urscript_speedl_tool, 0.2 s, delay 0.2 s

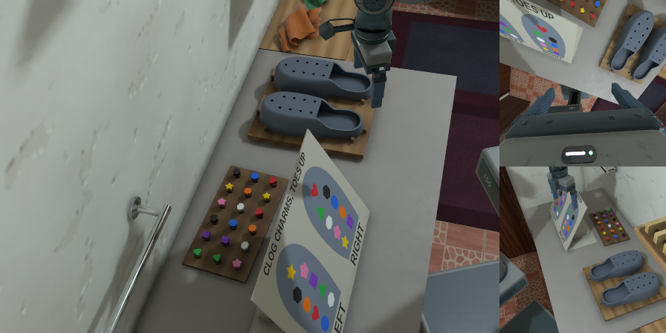R 166 899 943, 0 100 0, -17 0 98, 110. Base. Camera 1272, -6 77 63, 100 8 0

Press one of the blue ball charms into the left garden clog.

speedl(in_tool([0.000, 0.000, 0.000, 0.00, 0.00, 0.00]), a=5)
rq_move(0)
set_base([0.123, -0.004, -0.34])
